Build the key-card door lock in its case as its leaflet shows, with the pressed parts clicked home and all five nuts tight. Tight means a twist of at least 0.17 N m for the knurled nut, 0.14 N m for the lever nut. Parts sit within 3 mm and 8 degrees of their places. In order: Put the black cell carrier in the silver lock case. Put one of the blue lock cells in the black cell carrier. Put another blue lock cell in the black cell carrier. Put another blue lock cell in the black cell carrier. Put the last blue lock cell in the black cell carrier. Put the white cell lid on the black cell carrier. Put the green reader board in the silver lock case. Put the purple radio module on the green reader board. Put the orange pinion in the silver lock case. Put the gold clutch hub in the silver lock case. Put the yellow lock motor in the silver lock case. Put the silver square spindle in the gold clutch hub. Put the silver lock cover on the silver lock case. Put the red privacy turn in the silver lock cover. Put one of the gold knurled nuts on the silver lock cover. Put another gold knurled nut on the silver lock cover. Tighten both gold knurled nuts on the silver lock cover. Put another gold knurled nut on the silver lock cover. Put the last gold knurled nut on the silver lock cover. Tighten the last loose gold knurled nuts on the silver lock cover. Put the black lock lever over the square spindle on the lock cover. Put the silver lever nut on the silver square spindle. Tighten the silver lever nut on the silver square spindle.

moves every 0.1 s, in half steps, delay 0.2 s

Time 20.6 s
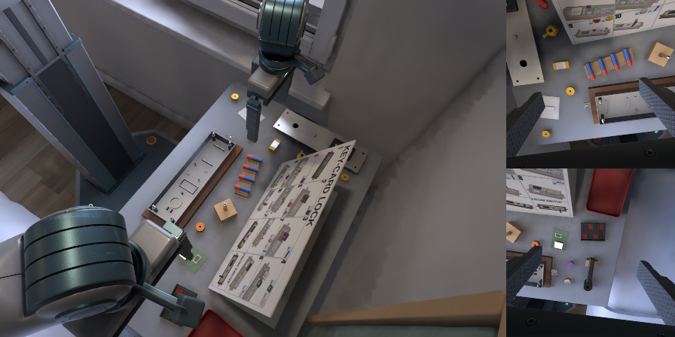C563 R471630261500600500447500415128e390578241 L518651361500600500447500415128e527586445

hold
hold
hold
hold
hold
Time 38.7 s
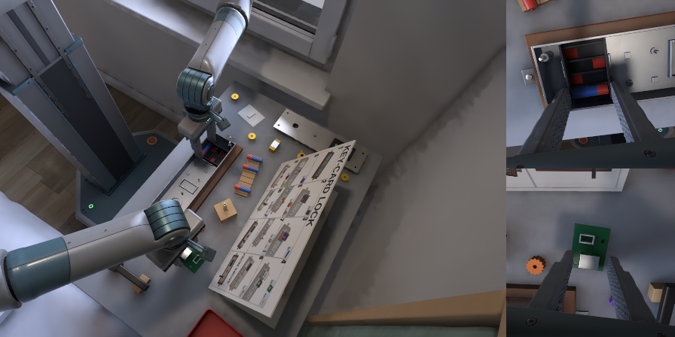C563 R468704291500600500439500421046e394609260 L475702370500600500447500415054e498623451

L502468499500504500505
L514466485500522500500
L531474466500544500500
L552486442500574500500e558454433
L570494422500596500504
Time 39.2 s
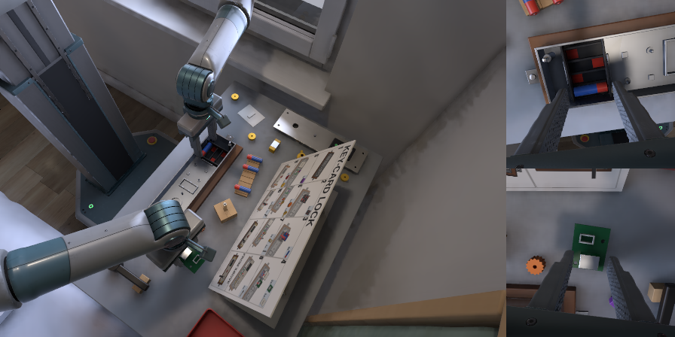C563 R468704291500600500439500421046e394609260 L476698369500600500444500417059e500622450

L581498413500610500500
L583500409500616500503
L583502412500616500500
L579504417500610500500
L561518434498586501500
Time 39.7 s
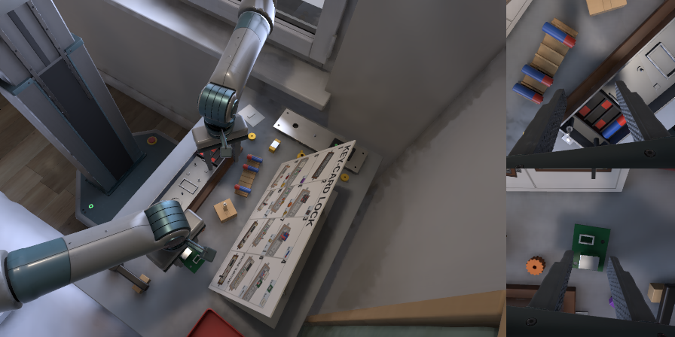C563 R468704291499600500439500421046e394609260 L490697353500600500404500473066e512611433

L541532455497558499500
L520530479497530499500
hold
L502502499499504498500
hold
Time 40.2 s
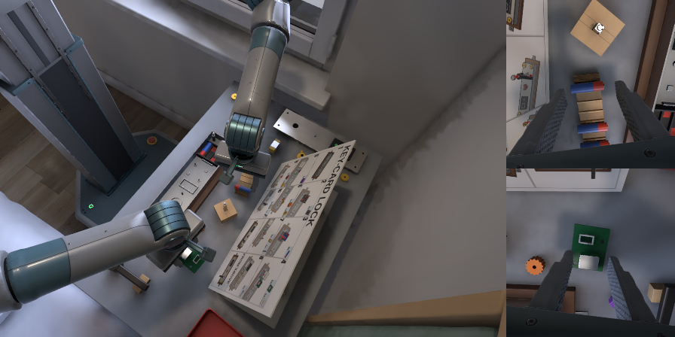C563 R468704291500600500439500421046e393609260 L503702340499600501405499532066e515604418

hold
L502516503500500500503
L502528503
L500530504500500500495
L499518503
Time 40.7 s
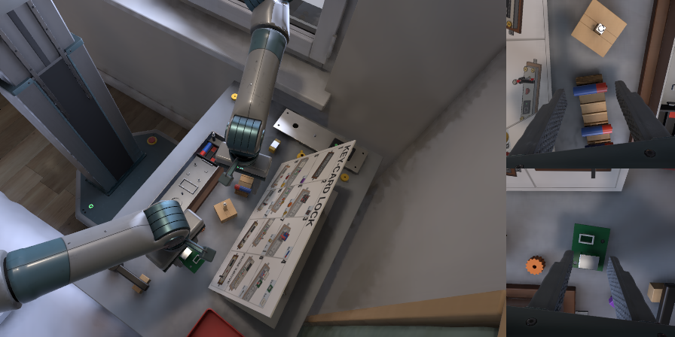C563 R467704291500600500439500421046e393609260 L503703339500600500406500533069e514604418

hold
L499502503500500500481
hold
hold
hold
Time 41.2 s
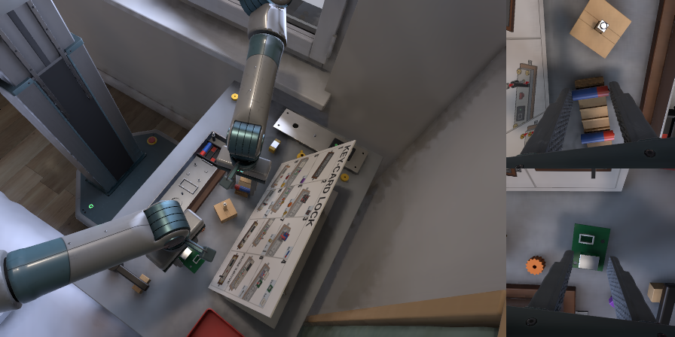C563 R468704291500600500439500421046e393609260 L503707340500600500406500533049e513606417

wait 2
L498494504500498500500
L491470512500484500500e513488513
L480442526500466500500
L463430547500434500500
L447436564500408500500
L436450577500388500500
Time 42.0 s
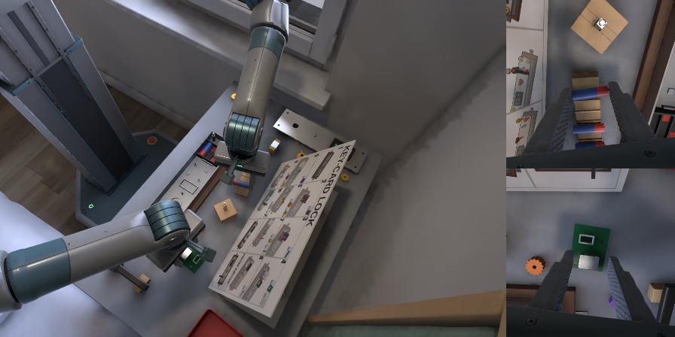C563 R468704291500600500439500421046e393609260 L501701342500600500402500521049e514605420

L434464581500380500500
L432478582500380500500e460548582
L437494579501386502500
L449516563501408502500
L464534545501436502500
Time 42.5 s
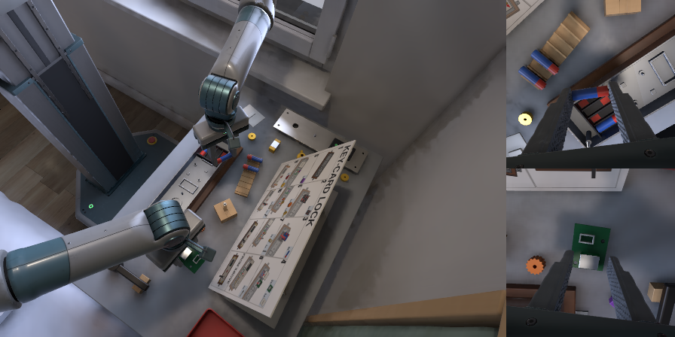C563 R468704291500600500439500421046e393609260 L488692358500600499419500441049e511612438

L480530526502464499500
L491516512
hold
hold
hold
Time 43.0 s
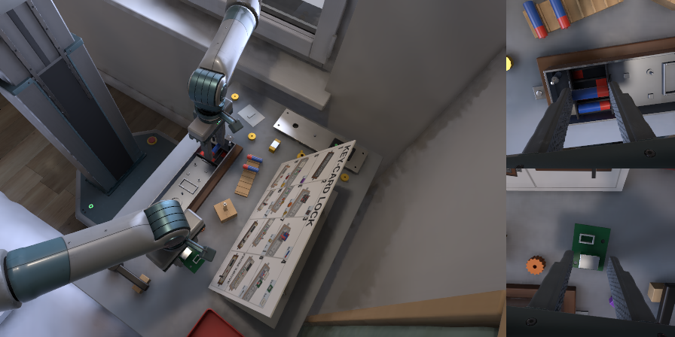C563 R468704291500600500439500421046e394609260 L482697366500600500447500415049e503619447

L500506500
L502512499500498500500
hold
L500506500
L500508500
L498512501
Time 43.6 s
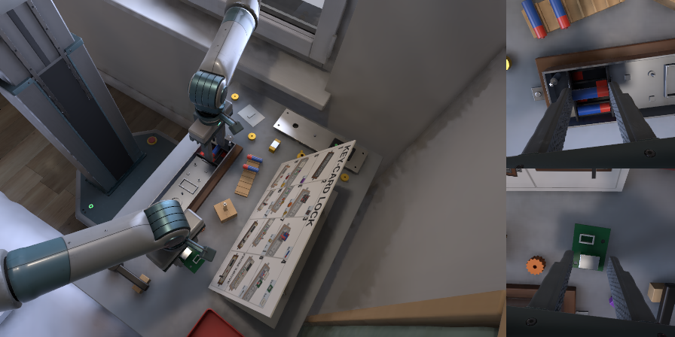C563 R468704291500600500439500421046e394609260 L482699366500600501448500415049e502620447

L498514501
L498514501
L498510501
hold
hold
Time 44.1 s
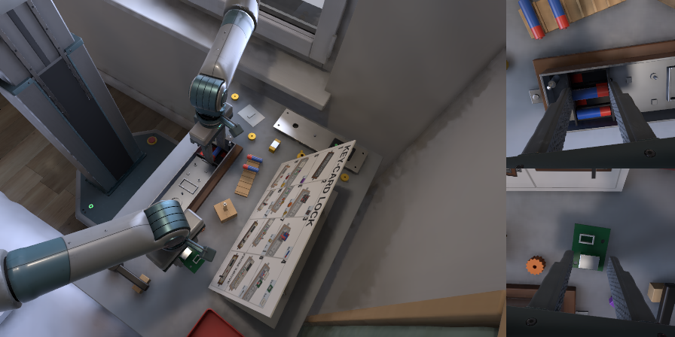C563 R468704291500600500439500421046e393609260 L482701365500600500448500415049e501621447

hold
hold
L498500501500500500514
L498500501500500500505
hold
hold
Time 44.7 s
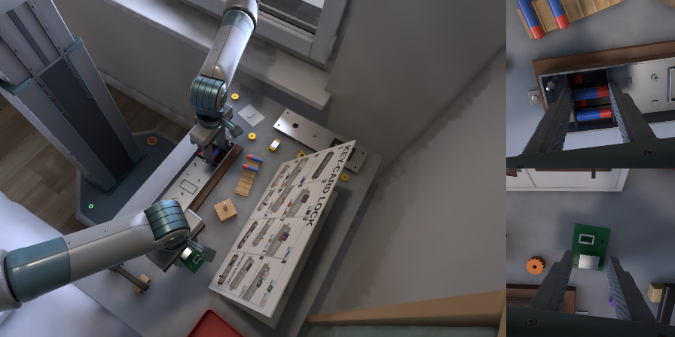C563 R468704291500600500439500421046e393609260 L482702365500600500448500415062e501621447

hold
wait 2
L501496502
L501486502
L501472502
L505458501500510500505
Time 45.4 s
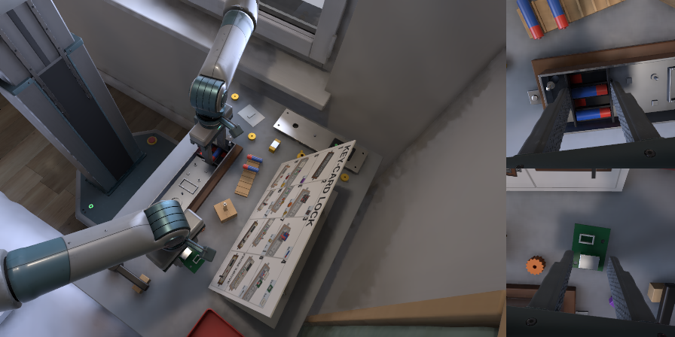C563 R468704291500600500439500421046e394609260 L482702365500600500448500415054e501621447

L519448500500528500500e539466496
L542452501500556500500e556448493
L564470499500586500500e565434492
L581490499500606500504e566430489
L588502499500616500500
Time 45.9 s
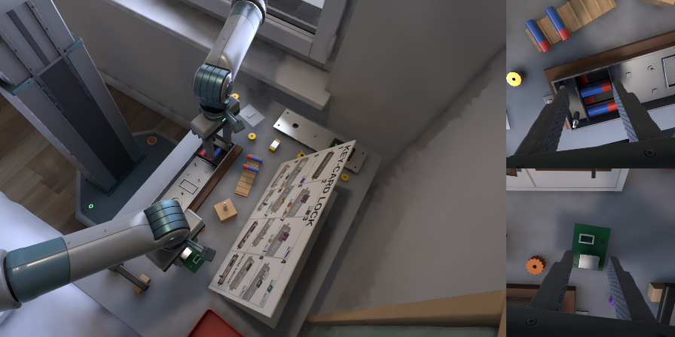C563 R467704291500600500439500421046e393609260 L487693365500600500431500428059e507616447

L588510499500618500503
L589518501500618500500
L577530501500602500500
L556546500500576500500
L532546500500546500500
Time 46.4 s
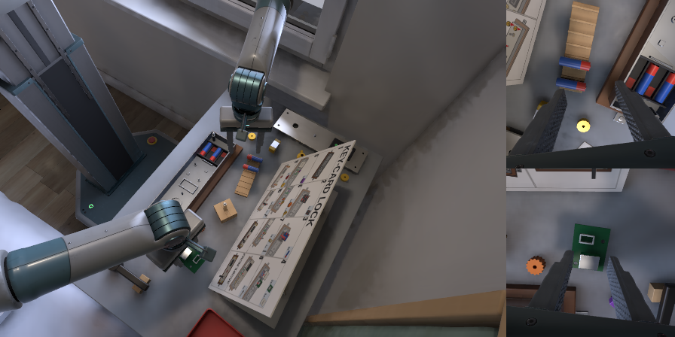C563 R468704291500600500439500421046e393609260 L506695365500600500400500507066e519602445

L514530501500522500500
hold
hold
hold
L498514504499500498503
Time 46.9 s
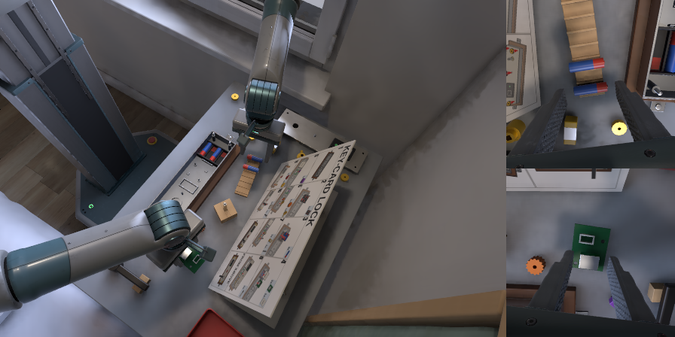C563 R468704291500600500439500421046e393609260 L512702365499600501406499534066e520600442

L499528505
L498528504500498500495
L498518501
L500508500
L498502501500500500481
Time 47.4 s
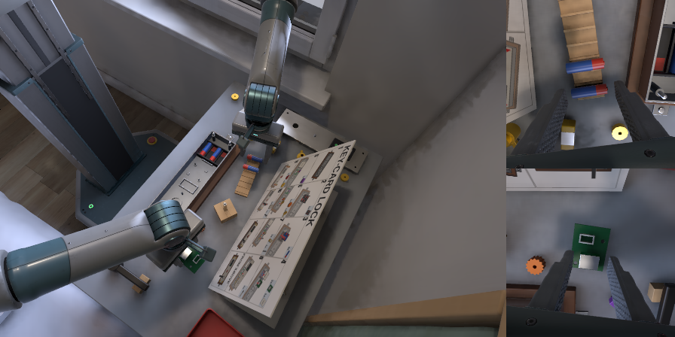C563 R468704291500600500439500421046e393609260 L512706365500600500406500533064e519602442

hold
hold
hold
L498492501499504498495
L489466502499518498500
L476436503500536500500e525460504
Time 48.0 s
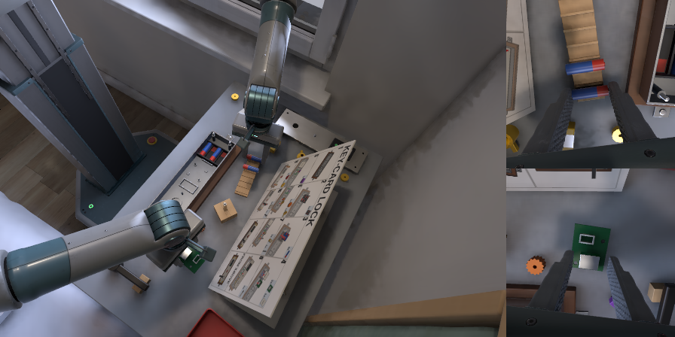C563 R468704291500600500439500421046e393609260 L512707365500600501406499533049e519602441

L454422504500568500500e534448499
L432424507501598502500
L419436508501616502500
L416448508501624502500
L415468509501626502500
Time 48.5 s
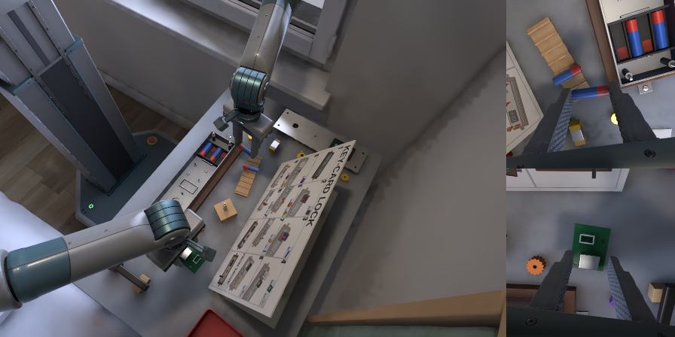C563 R468704291500600500439500421046e393609260 L504694366501600500430501571049e524595442

L415484509501626502500
L417502509501624502500e508478442
L421516507500618500500e502486436
L437536507500594500500
L456548505500564500500
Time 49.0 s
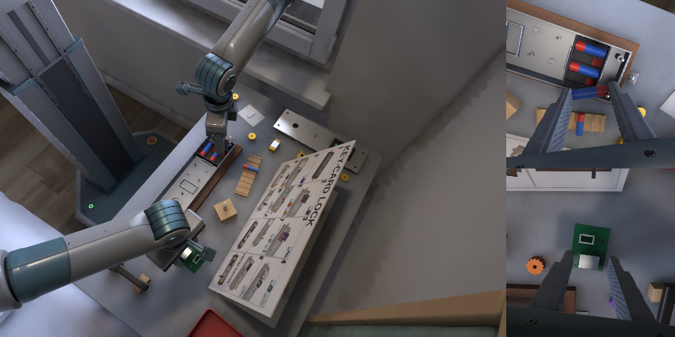C563 R468704291500600500439500421046e393609260 L486689368500600500517500599049e527588434

L474540504500534500500
hold
L497504502500504500500
hold
hold
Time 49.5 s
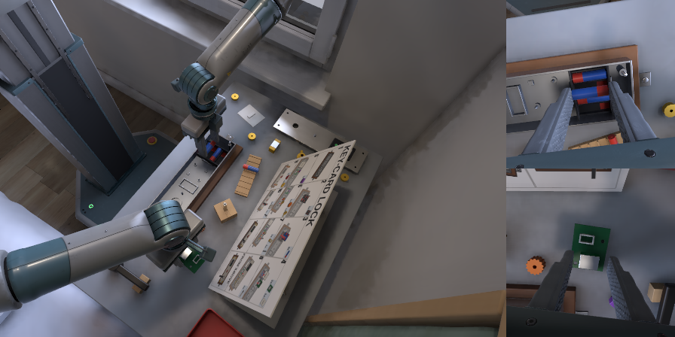C563 R468704291500600500439500421046e393609260 L478697368500600500553500585049e525590426

L503506501
L504512500
L503512501
hold
L498508501
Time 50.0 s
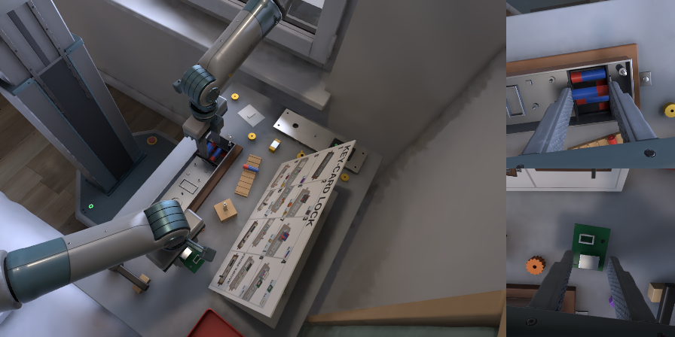C563 R468704291500600500439500421046e393609260 L479698368500600500553500585049e525590426

L498512501
L498516501
L498514501
L498510501
hold
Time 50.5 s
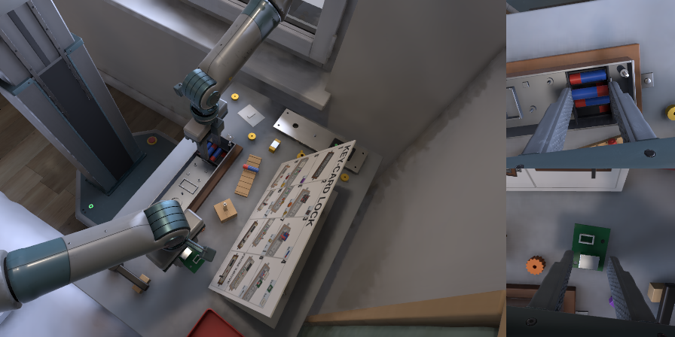C563 R468704291500600500439500421046e393609260 L479701368500600501553500585049e524591426

hold
hold
L499500503500500500514
L499500503500500500505
hold
hold
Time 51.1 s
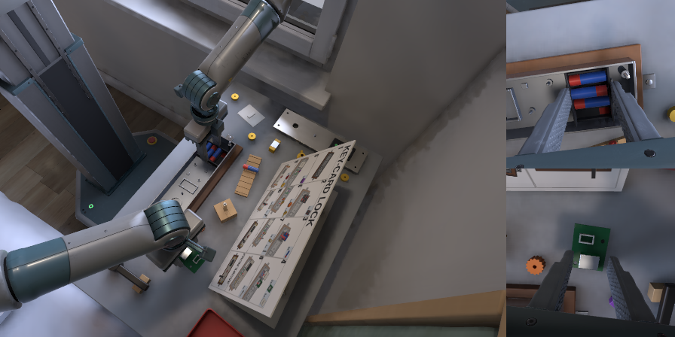C563 R468704291500600500439500421046e393609260 L479702368500600500553500585063e524592426

L499496503
L498494501500500500496
L498484501
L502474503
L507460500500490500500
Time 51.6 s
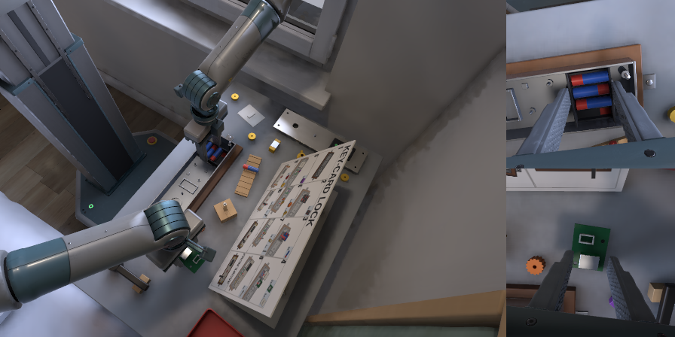C563 R468704291500600500439500421046e393609260 L479702368500600500553500585054e524592426

L518448494500470500500
L532452488500440500505
L550468482500412500500
L563488477500392500503
L569500475500380500500
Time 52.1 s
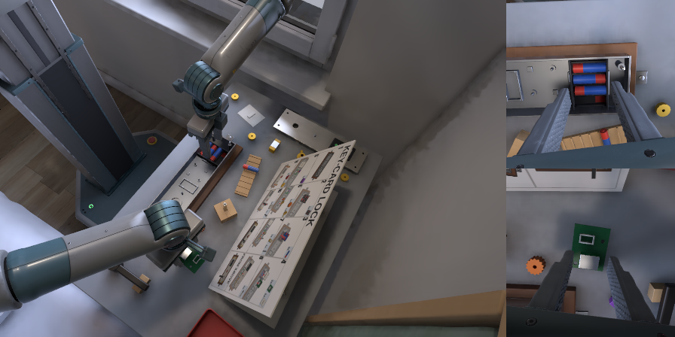C563 R468704291500600500439500421046e393609260 L482694367500600500538500592058e526589428

L571504474500378500500
L572508476500378500500e486526515
L571512474501378497505e483526507
L569520475501380497500e481530500
L561530478499396498500
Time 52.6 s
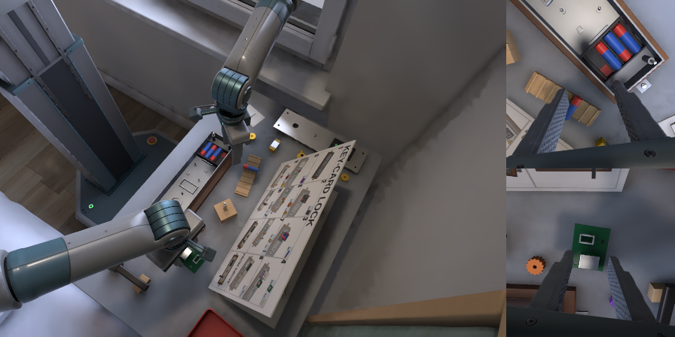C563 R468704291500600500439500421046e393609260 L497693361499600500454499589061e524594435

L546546484499422498500
L527544491499452498500
L511528496499476498500
hold
hold
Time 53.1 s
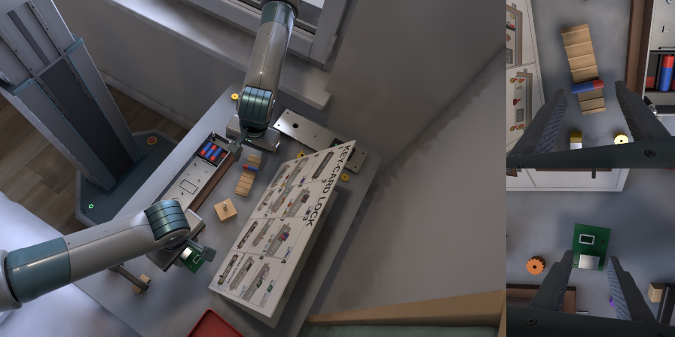C563 R468704291500600500439500421046e393609260 L509701357499600500407499537066e520601435

L498500501
hold
L499508503500500500503
L499522503
L499528503500500500495
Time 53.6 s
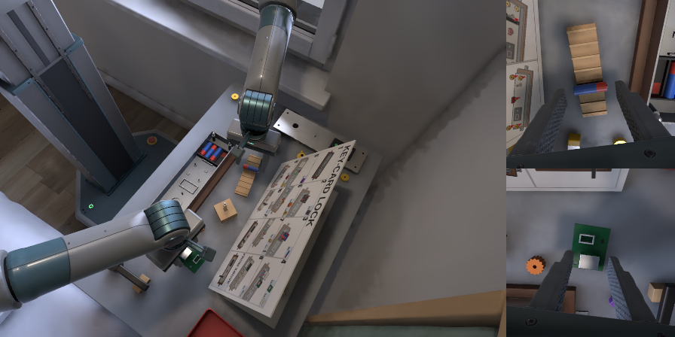C563 R468704291500600500439500421046e393609260 L509702357500600500406500533066e519602435

L499524503
L499512503
hold
L498500501500500500481
hold
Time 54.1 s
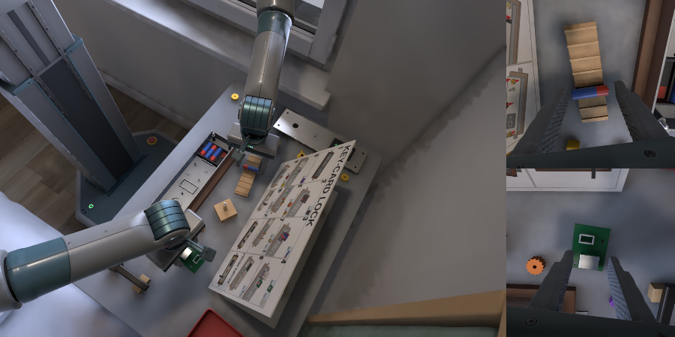C563 R468704291500600500439500421046e393609260 L509707357500600500406499533064e517604434

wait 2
L500498500500500500495
hold
L495484503500510500500
L487456505499528498500
L473438509499556498500
L459436513500586500500
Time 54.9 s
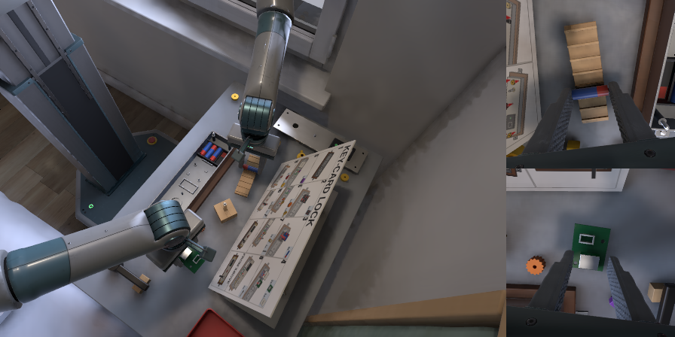C563 R468704291500600500439500421046e393609260 L509707357499600500406499534049e517604434

L448446514501608502500e532450491
L445458516501618502500e529450483
L443470517501622502500e526454478
L441478518501622502500e521458473
L441486518501622502500
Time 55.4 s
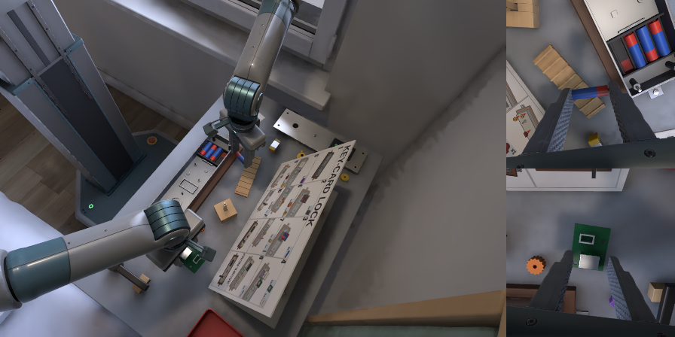C563 R468704291500600500439500421046e393609260 L501695359501600500445501584049e524594434

L443492517500620500500
L451508515500606500500
L462526511500582500500
L476532507501552502500
L487522505501526502500
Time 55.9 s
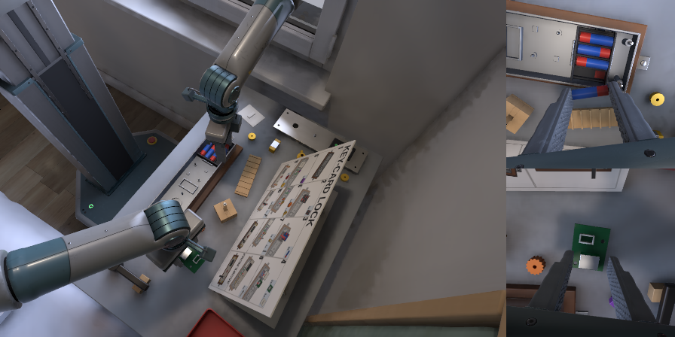C563 R468704291500600500439500421046e393609260 L489692362500600500532500595049e527587428

hold
hold
hold
L501506502
L503514501
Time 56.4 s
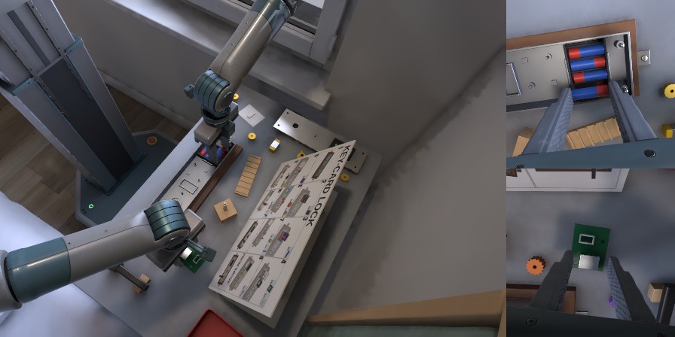C563 R468704291500600500439500421046e393609260 L486697363499600500553500585049e526588425

L503514501
L501508502
L498508501
L498512501
L498514501
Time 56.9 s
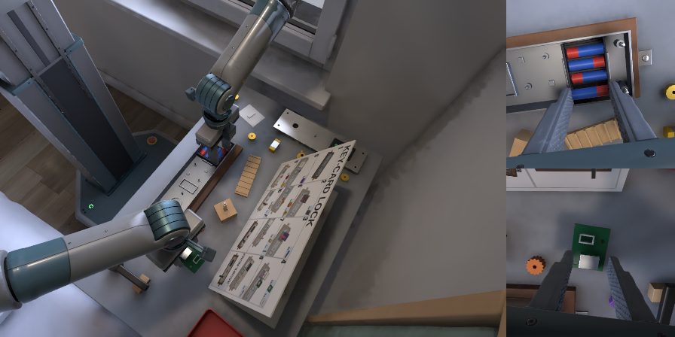C563 R468704291500600500439500421046e393609260 L486699363499600500553500585049e526589425

L498514501499500498500
L498510501
hold
hold
L498500501500500500515
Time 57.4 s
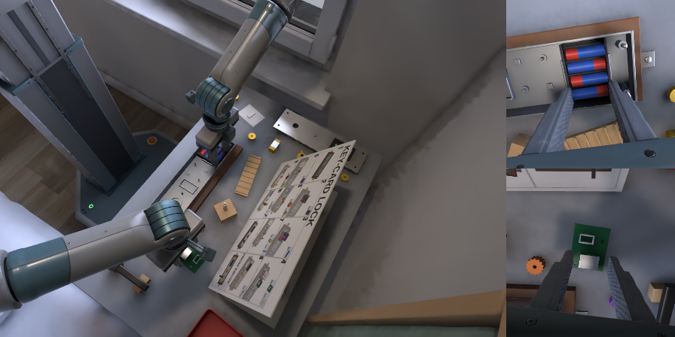C563 R468704291500600500439500421046e393609260 L486702363500600500553500585049e525591425

L498500501500500500505
hold
L500498504
L500494504
L499480503
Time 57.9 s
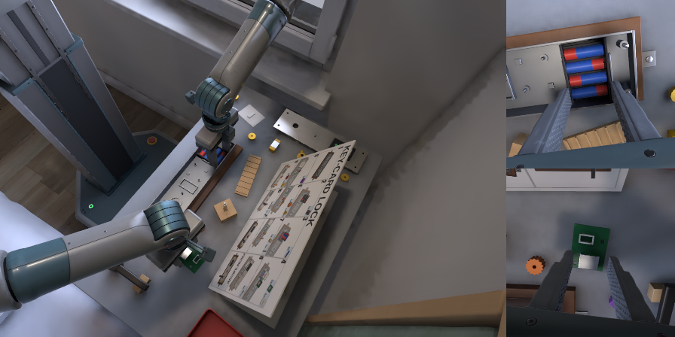C563 R467704291500600500439500421046e393609260 L486702363500600500553500585054e525591425

L498466501500498500500
L495452508500480500500
L489448516500458500503
L480460528501426502500
L473478537501402502495
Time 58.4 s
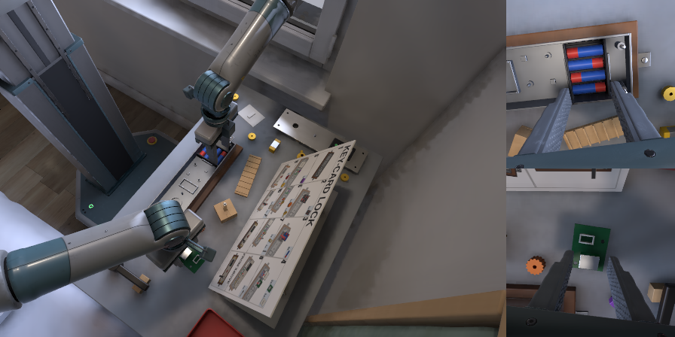C563 R468704291500600500439500421046e393609260 L486696364500600500547500588055e526588426

L470492543501386502500
L468498544501382502493
L468498544500380500500e466552569
L468500544500378500500e462552569
L467500543498378501500e458552571
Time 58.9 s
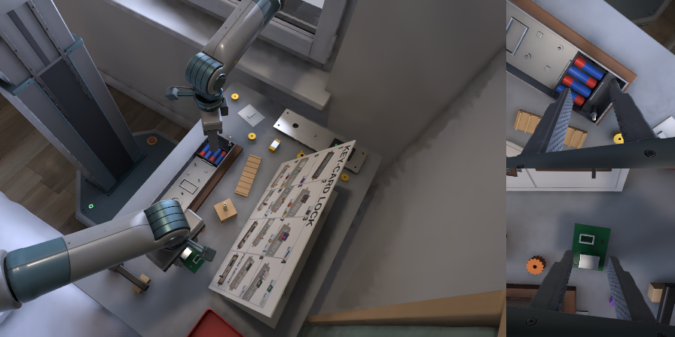C563 R468704291500600500439500421046e393609260 L480692372498600500473500596050e523596439

L467500543498378501500e454552571
L468498544498378501500
L468498544500378500503
L468500544500380500500
L467500543499380498493
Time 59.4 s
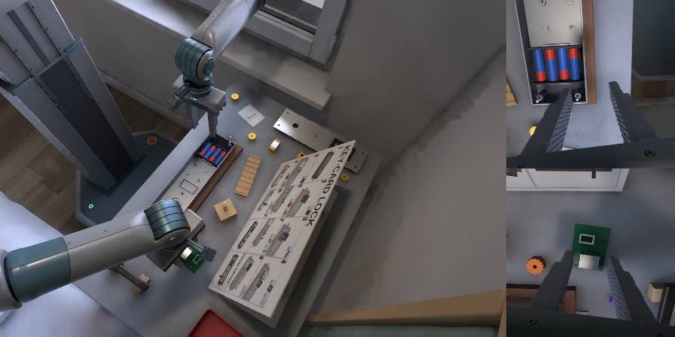C563 R468704291500600500439500421046e393609260 L473692381499600498407500536050e514607455

L468500544499378498500
L468500544499378498500e429542561
L470498543499378498500e427538557
L471498545499380498500e423536555
L469500546499380498500e418536553
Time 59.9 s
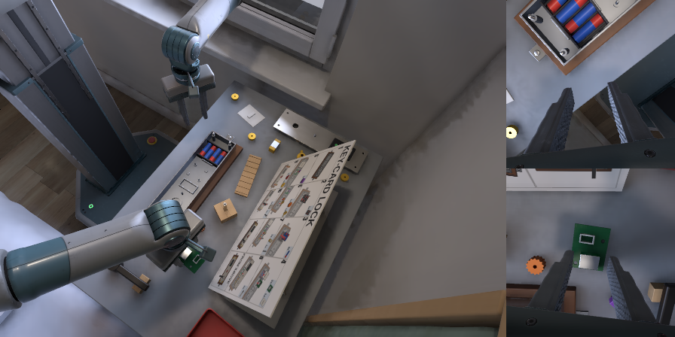C563 R468704291500600500439500421046e393609260 L467692391501600497415500447046e498618470

L469500546498380497497e412534552
L471500545500378496507e409532547
L477498544501378497500
L489500544501378497500
L508500544502382496494
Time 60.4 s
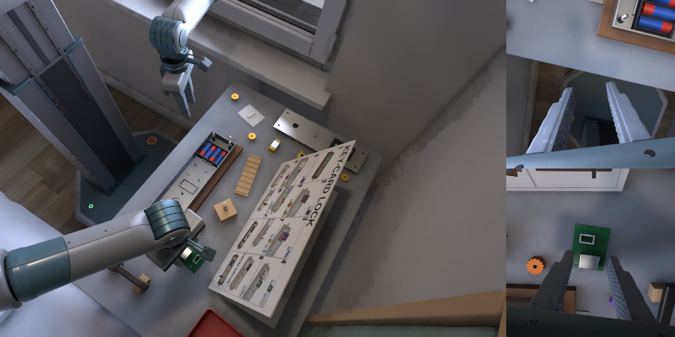C563 R468704291500600500439500421046e394609260 L460692400504600500491500400043e480626482

L548500542503394494500e450506529
L591500532503412494496e490494518
L632500522503442494500e532484507
L652500510504468495496e559478493
L663498504504486495500e572474485
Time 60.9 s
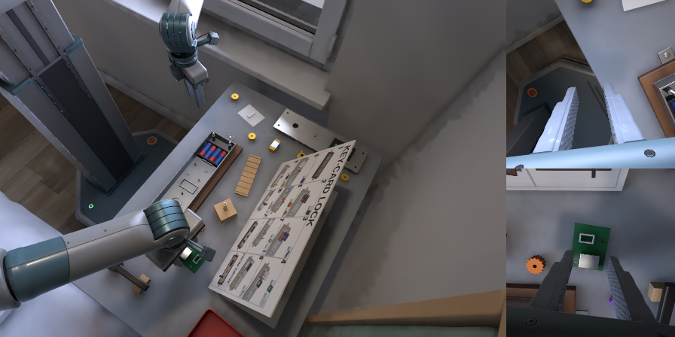C563 R467704291500600500439500421046e394609260 L469692409505600505565501424035e466628490

L662500502504494495500e572474481
L643518502e560480479
L617540501502504496500e543488479
L575558502501508497500
L536564502499510498503
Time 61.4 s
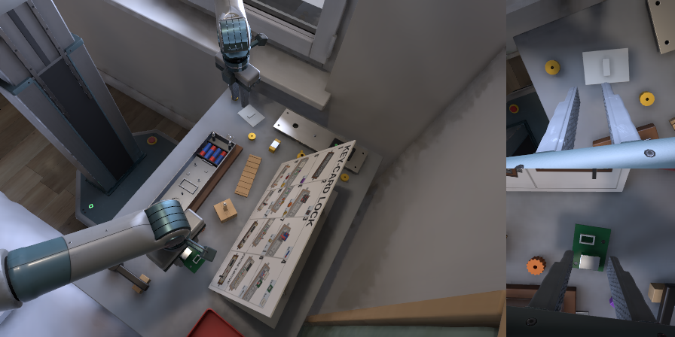C563 R468704291500600500439500421046e394609260 L503694409507599509573501431031e479623487

L510548501499508498500
L498524501499506498495
hold
hold
hold
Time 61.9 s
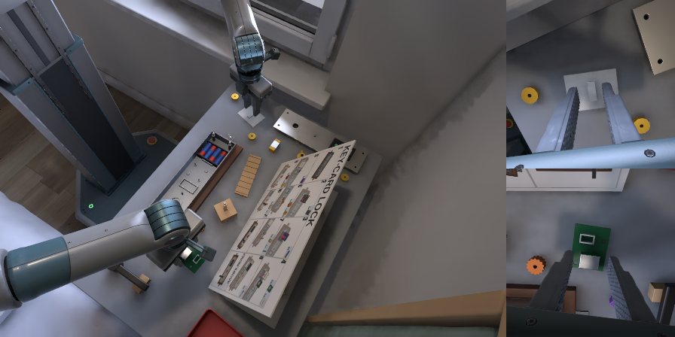C563 R468704291500600500439500421046e394609260 L510705410508599509569501428029e481624484

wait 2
L499518498499498498497
L498536497
L498536497
L499522498
L498508501500500500500
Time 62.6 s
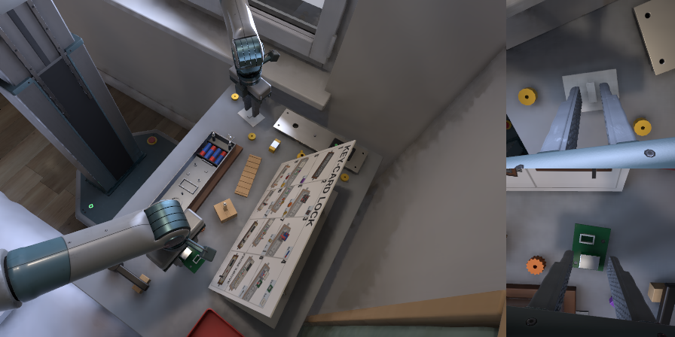C563 R468704291500600500439500421046e394609260 L510708409509599508569500428026e480624484

L497502499500500500481
hold
hold
hold
L498502501500500500495
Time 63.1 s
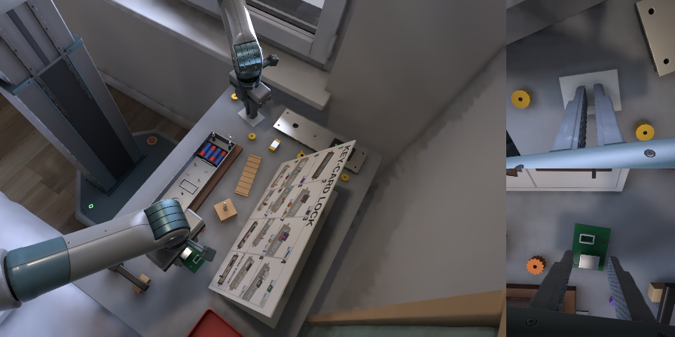C563 R468704291500600500439500421046e394609260 L510710409509599508569500428011e480625483

hold
L497496499
L489468490502498499500
L480432474502496499500e513498487
L460404444500490500500e514510464
L440396417500486500500e507526433
L421402393501482502500e494544399
L412412382501480502500e485550372
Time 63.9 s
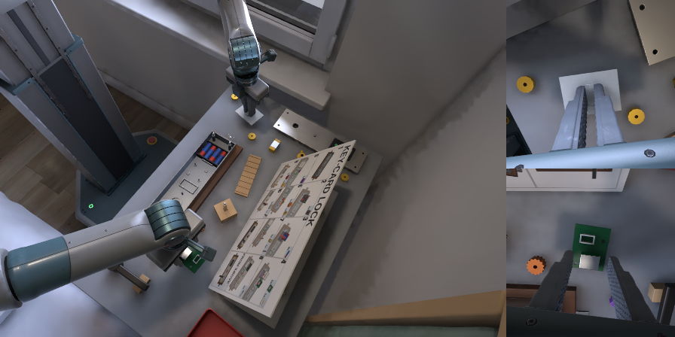C563 R468704291499600500439500421046e394609260 L508701405509599508571500430011e481625481

L406436372501478502500e470554355
L404464369502478499500e458550350
L416504385502480499500e452540371
L433538410500486500500e452530407
L460560447e463518452
